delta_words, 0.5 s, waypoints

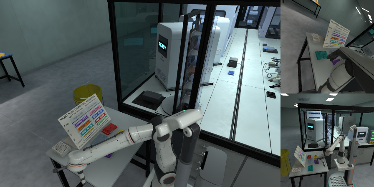R -355 932 618, 0 100 1, -28 0 96, 136, tips 21 -14 176, 34 147 178, 9 147 178, -14 57 94, -30 56 85. Base. Camera 1094, 0 53 85, 100 1 0

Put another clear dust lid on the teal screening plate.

R right 1 down 64 away 6 cw 1t500500500i500500500m500500499r500500500l501500499 B500500500
